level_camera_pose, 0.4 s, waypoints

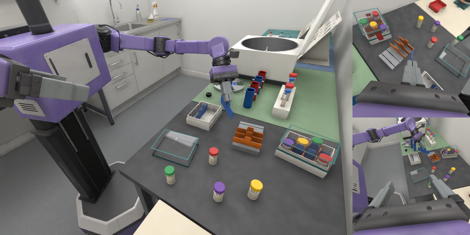R -220 145 304, 54 57 62, 78 -6 -63, 94. L 172 348 556, 9 71 -70, -99 0 -12, 1. Camera 482, -4 61 79, 100 6 0
R445536326554557562578494437094 L543587389509571430401500488001

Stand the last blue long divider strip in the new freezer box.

L531587398473571435408500539000
